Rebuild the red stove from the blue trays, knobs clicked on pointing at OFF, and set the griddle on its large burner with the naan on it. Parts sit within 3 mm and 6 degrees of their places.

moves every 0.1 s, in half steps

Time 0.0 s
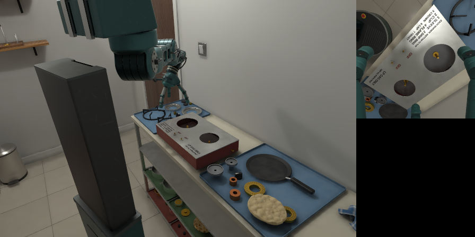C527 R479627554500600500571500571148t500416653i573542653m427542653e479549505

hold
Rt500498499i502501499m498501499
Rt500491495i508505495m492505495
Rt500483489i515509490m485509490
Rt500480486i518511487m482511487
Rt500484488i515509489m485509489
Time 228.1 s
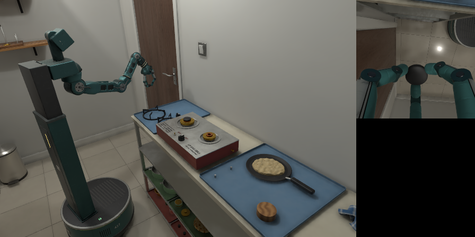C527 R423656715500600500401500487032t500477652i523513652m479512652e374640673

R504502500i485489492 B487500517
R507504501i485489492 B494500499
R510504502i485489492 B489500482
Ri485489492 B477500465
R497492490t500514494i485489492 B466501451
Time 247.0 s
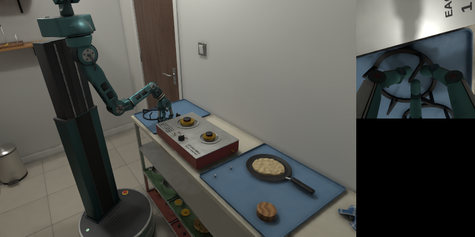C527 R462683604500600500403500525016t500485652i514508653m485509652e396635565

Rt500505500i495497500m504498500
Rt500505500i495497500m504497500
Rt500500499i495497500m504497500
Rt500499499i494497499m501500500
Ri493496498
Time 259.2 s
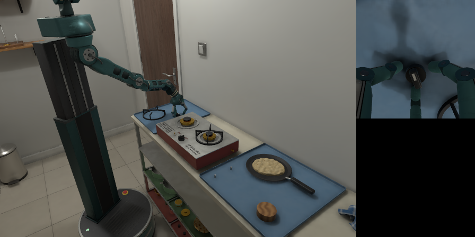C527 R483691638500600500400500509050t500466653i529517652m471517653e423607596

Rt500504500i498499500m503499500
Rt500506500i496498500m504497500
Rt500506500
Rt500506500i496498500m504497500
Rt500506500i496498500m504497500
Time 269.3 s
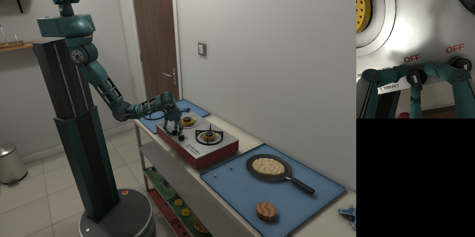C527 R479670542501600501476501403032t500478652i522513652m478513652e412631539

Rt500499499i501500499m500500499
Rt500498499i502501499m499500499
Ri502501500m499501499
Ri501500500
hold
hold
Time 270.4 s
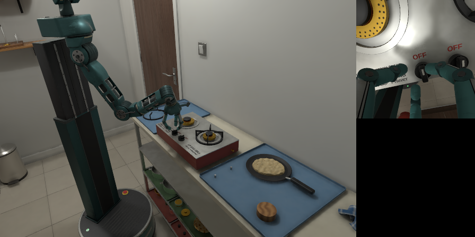C527 R479662548502600501477501403038t500475652i524514652m474515652e414631540

R494474588t500509497i487493495m513492495
R493494602499498503500t500499500i499500500m501499500
R489508608t500501500i498499500m502499500
R486514607500498500500t500494502i506503503m496503503
R484514606
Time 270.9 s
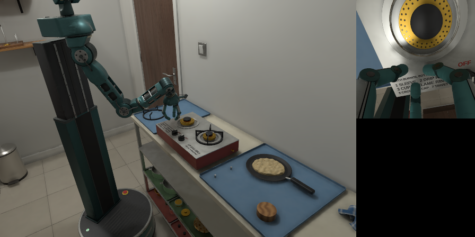C527 R476662575501600500478500402032t500476652i521512651m478513652e412632550

R479514606502498499500
R477514606
R474514605
R472514605
R469516605501498502500
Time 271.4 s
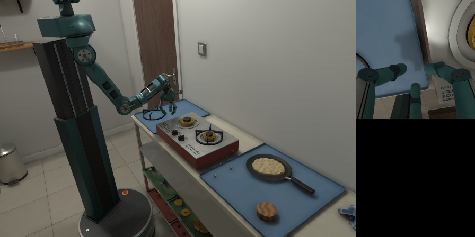C527 R469666603501600500479500402035t500474652i522513652m477513652e409632560

R467516604
R463516601
R459516601502502499500
R456516600
R455514598500502500500
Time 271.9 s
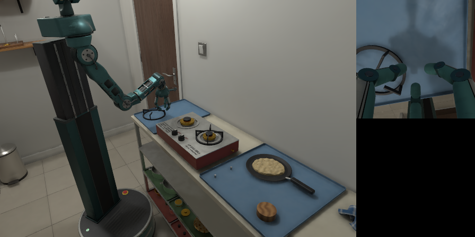C527 R458670630500600500478500402035t500474652i522513652m477513652e406631571

R455514594500502500500
R457514584502502499500
R467510563502502499500
R478506540
R489502519
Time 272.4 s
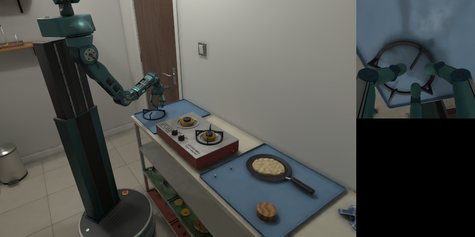C527 R449673647500600500477500403035t500474652i522513652m477513652e404628580

hold
hold
hold
hold
R499506498500502500500
R499514498
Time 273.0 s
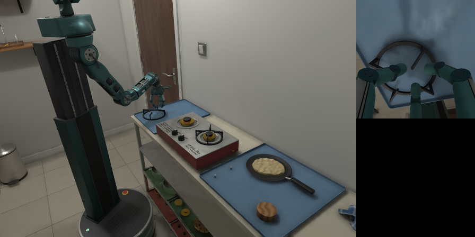C527 R449673647500600500476500403035t500474652i522513652m477513652e404628581

R499524498
R499532498
R500534500
R500532500
R500524500
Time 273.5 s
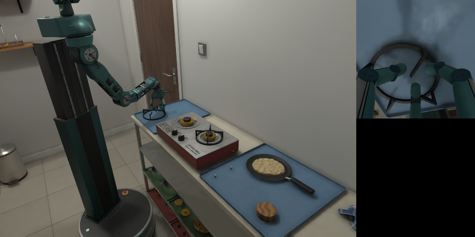C527 R449681647500600500476500403035t500474652i522513652m477513652e403629580

R500514500
R499506498
hold
R500500500
Rt500502500i498499500m502499500
Rt500504500i496498500m504498500
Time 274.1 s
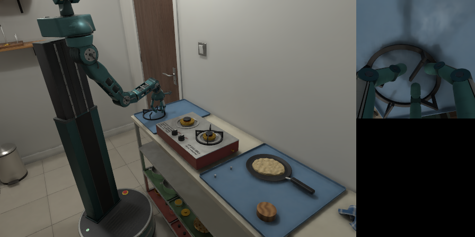C527 R449683647500600500476500403035t500474652i522513652m478513652e403629580

Rt500504500
Rt500504500i496498500m504498500
Rt500504500i496498500m504498500
Rt500504500i496498500m504498500
Rt500504500i496498500m504498500
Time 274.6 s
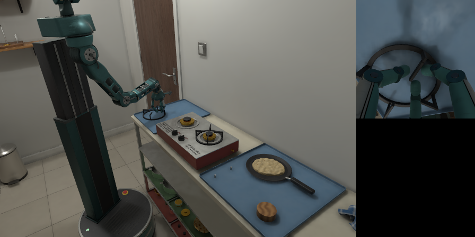C527 R449683647500600500476500403021t500481652i516510652m483510652e403629580

Rt500504500i496498500m504498500
Rt500504500i496498500m504498500
Rt500504500i496498500m504497500
Rt500504500i496498500m504497500
Rt500504500i496498500m505497500
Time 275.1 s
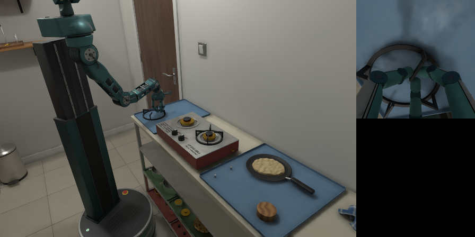C527 R449683647500600500476500403010t500487652i511507653m489506653e403629580

Rt500499500i495497500m503499500
Ri495497500m500500499
Ri494497499
Rt500509497i490494494m510494495
Rt500523488i475486479m527485481
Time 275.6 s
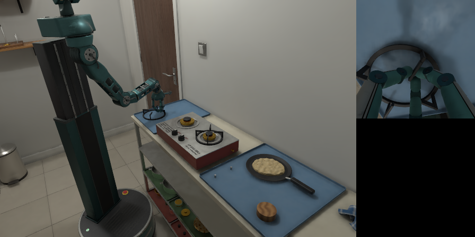C527 R449683647500600500476500403004t500486653i507504653m491505652e403629580

Rt500534477i464479463m537478465
Rt500535473i462478458m538478459
Ri462478458
Rm537479460
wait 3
Rt500534475
hold
R500496500
hold
hold
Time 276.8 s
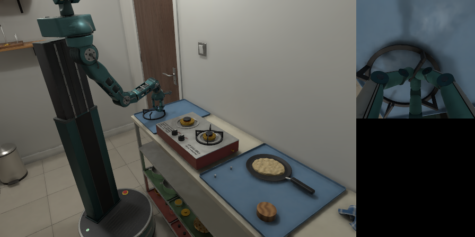C527 R449683647500600500476500403000t500488652i505503651m495503650e403629580

hold
R500492500
R499480498
R504464494
R509452487501500502500
R522446469
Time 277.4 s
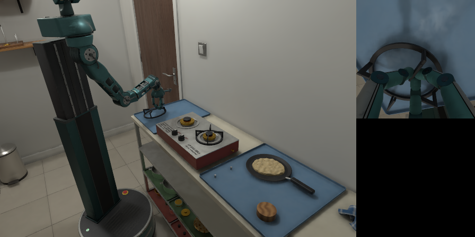C527 R450676646500600500476500403000t500488652i505503651m495503650e403629579

R538446450500502504500
R552454434
R561460425t500534474
R561466420502500504500
R561466420502502504500
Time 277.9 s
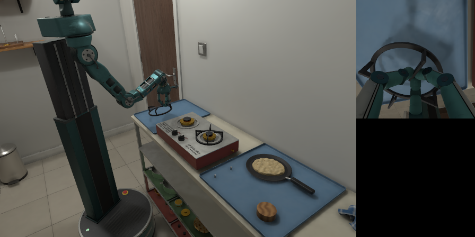C527 R463665629498600501475501403000t500488652i505503651m495503650e410628574

R561464420500502504500
R561464420500502504500
R561466420
R561466420500502504500
R561464420
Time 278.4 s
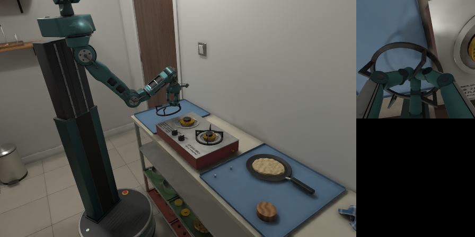C527 R480656608495600502474500404000t500488652i505503651m495503650e422624567

R561466420500500504500
R563470420
R563476420502500504500
R562488418502500504500
R562498418500500504500
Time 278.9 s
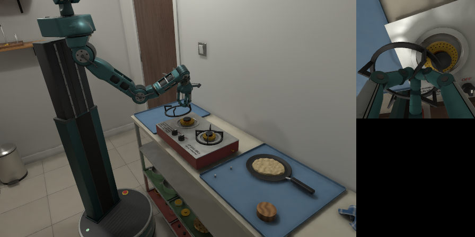C527 R497650587492600503474501404000t500488652i505503651m495503650e435615558

R559508421499498503500
R554512429501498502500
R540512446501498502500
R528506466
R513502485
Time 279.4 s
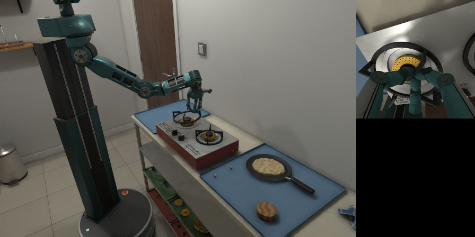C527 R509653571490599503475500403000t500488652i505503651m495503650e445605550

hold
hold
hold
hold
R498504501502500504500
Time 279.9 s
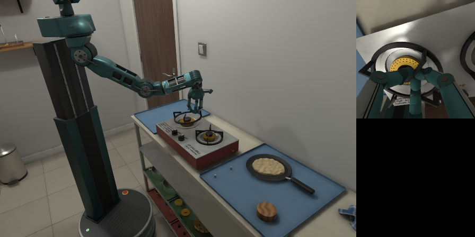C527 R510653570490599503475500403000t500488652i505503651m495503650e445604550

R498510501503500505500
R499520498504500507500
R499526498506500508500
R502528499506500508500
R502524499505500506500
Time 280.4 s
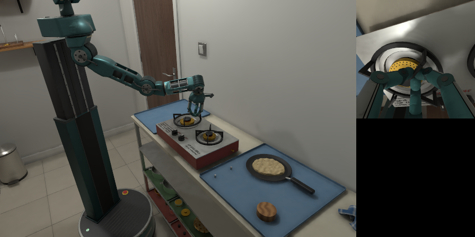C527 R509659570484599506475502403000t500488652i505503651m495503650e448600549

R499520498
R497516499501500502500
R498510501
R500504500
hold
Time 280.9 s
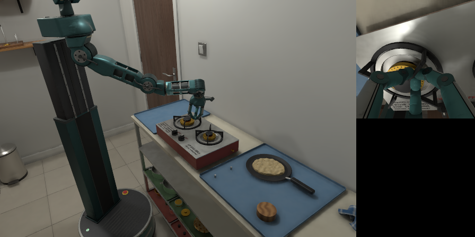C527 R509663570483598507475503403000t500488652i505503651m495503650e450598548

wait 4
R497502499
hold
hold
Rt500519489i478487482m522487483
Rt500501500i499500500m501500500
Rt500499500i501500500m499500500
Rt500499500i501501500m499501500
Rt500499499i501500499m499501499
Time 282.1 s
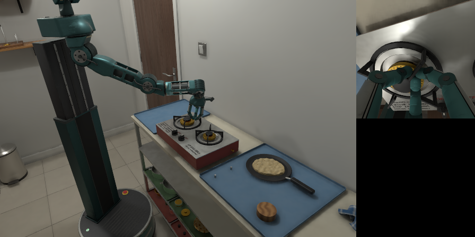C527 R509663570482598508475503403005t500485653i507504652m493504651e449598548

Rt500499499i501501499m499501499
Rt500496499i506504500m494504500
Rt500495500i508505501m492505502
Rt500497501
Rt500501500i503502500m497502501
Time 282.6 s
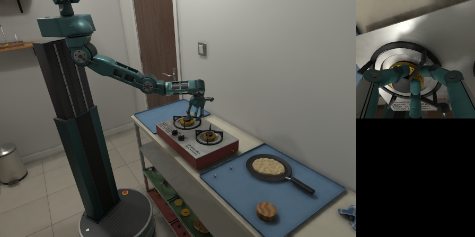C527 R509664570482598508475503403020t500480652i515509652m485509652e449598548

Rt500503500i501500500
Rt500502500
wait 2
R500494500
R500486500499502498500
R500476500497510495500
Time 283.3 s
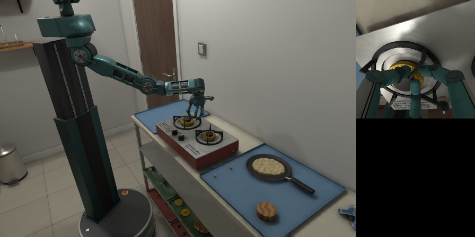C527 R509661570484598507474503404018t500483652i515509652m485509652e449599548

R498468501495518489500t500497500i503502500m497502500
R498464501490528485500t500491500i507504500m492504500
R496468502488534481500t500486500i512507500m488507500
R496476502489530483500t500484500i515508500m485508500
R498486501492520488500t500483500i516509500m484509500
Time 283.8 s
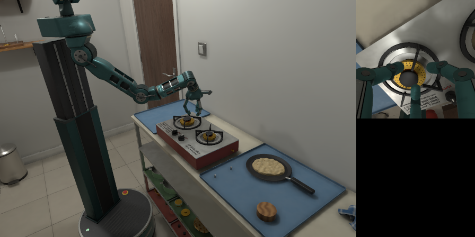C527 R509654570499600501451501413049t500466653i528516652m472516652e438613550

R500494500496510496500t500483500i516509500m484509500
R502498499t500482500i516509500m484509500
Rt500482500i516509500m484509500
Rt500482500i516510500m484509500
Rt500483500i516509500m484509500
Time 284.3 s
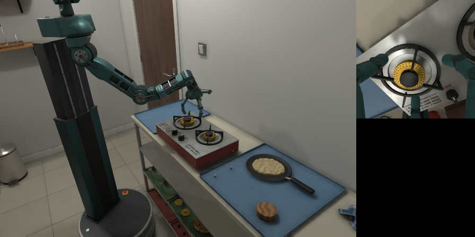C527 R509653570500600500449500414106t500438653i553530653m447530653e437614551

Rt500483500i516509500m484509500
Rt500488500i515509500m485509500 B500500495
Rt500489500 B499500484
R500500500 B499500470
R499500498 B498500457
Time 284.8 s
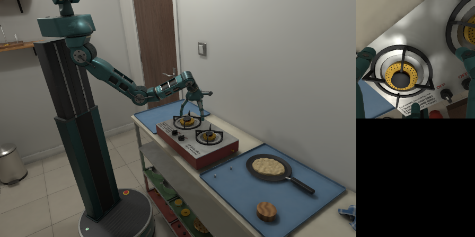C527 R510653562500600500444500417146t500419653i570541653m430541653e437614548

R498500496 B498500446
B497500437
R498498496500502500500 B497500430
B497500425
B497500423
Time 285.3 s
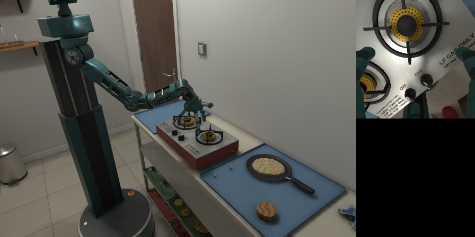C527 R504653525500600500425500434146t500418653i570541653m430541653e431614531

B497500423
B497500425
R500500500 B498500430
B498500438
B498500446
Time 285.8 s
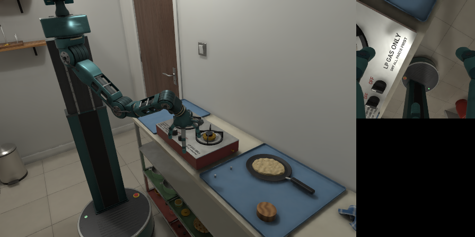C527 R490653489500600501410500455146t500418653i570541653m430541653e420614513

R501500502 B498500458
R502500504 B498500469
B499500483
R502500504 B501500495
B508500500
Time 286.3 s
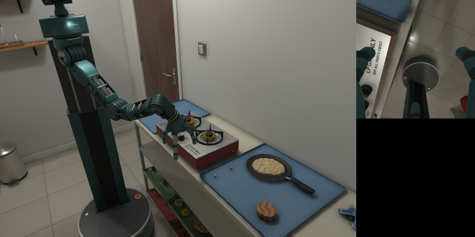C527 R484653480500600500407500463146t500418653i570541653m430541653e415614508

B517500501
R502502495500498500500 B526500500
R503504492 B535500500
B543500499
B551500499
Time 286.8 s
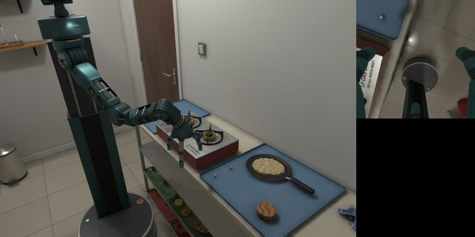C527 R491653464500600500407500462146t500418653i570541653m430541653e421614494

B556500498
B562500498
B566500497
B570500497
B572500497
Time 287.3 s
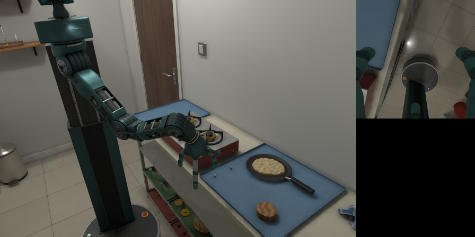C527 R504653431500600500407500463146t500418653i570541653m430541653e433614463

B571500497
B571500497
B568500497
B565500498
B560500498
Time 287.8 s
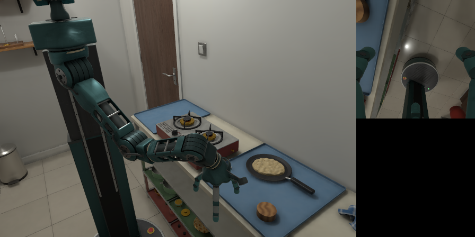C527 R517653396500600500407500464146t500418653i570541653m430541653e447614428

B556500498
B548500498
B541500498
B532500498
B524500499
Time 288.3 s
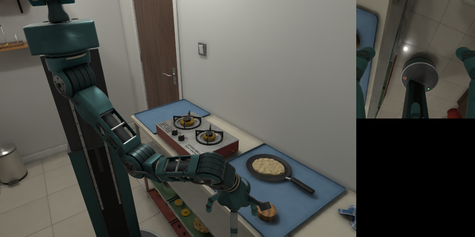C527 R525654374500600501407500464146t500418653i570541653m430541653e455614405

B515500500
hold
hold
hold
hold
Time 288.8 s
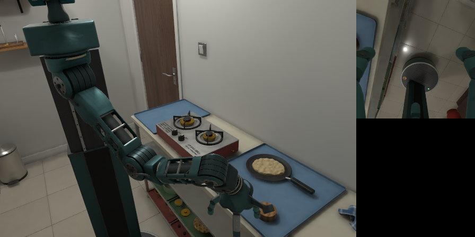C527 R525653372500600500407500464146t500418653i570541653m430541653e457614402

hold
hold
hold
B504500506
B510500515
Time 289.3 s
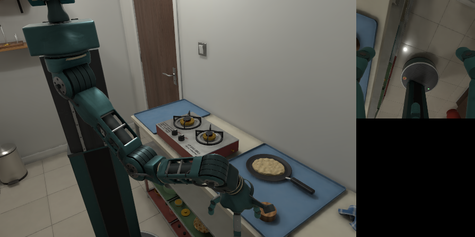C527 R526653373500600500407500463146t500418653i570541653m430541653e457614402

B518500527
B524501536
R504504496 B531501546
B536502554
R503500501 B542502562
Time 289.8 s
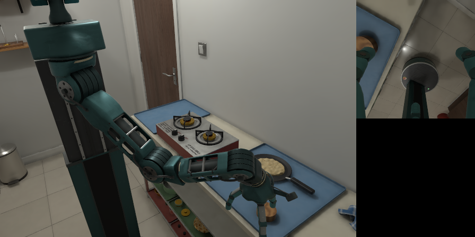C527 R545653380500600500414500449146t500418653i570541653m430541653e470614398

R502500504 B546503568
B549503572
B552504577
B554504580
R503502501 B555504581
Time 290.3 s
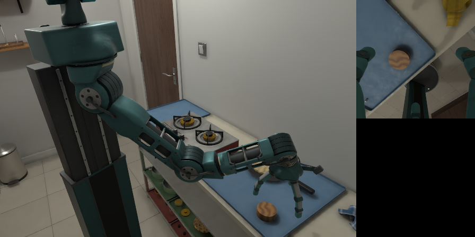C527 R573653400500600500432500427146t500418653i570541653m430541653e496614397

B555504581
B554505581
B552504578
B550504572
B546504567
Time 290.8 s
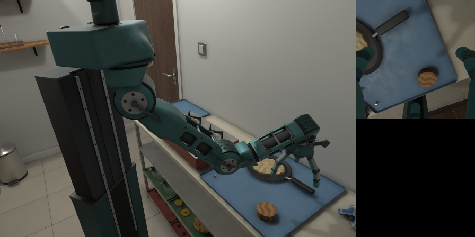C527 R595654429500600500455500410146t500418653i570541653m430541653e523614403

B542503562
R498498501 B538503553
B532502545
R497498499 B525502537
B519501526
